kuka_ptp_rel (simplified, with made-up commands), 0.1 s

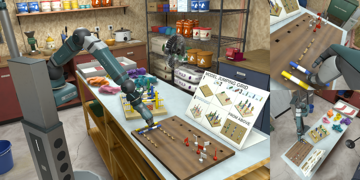R joints 83 46 94 12 41, 168 -611 69, 39 8 -92, -42 -87 -25, 10, tips 15 29 125, 15 65 125, 6 43 74. Torso joints 703. Base. Camera -702 -1179 684, 74 55 -37, 57 -82 -7

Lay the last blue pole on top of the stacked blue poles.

; hold
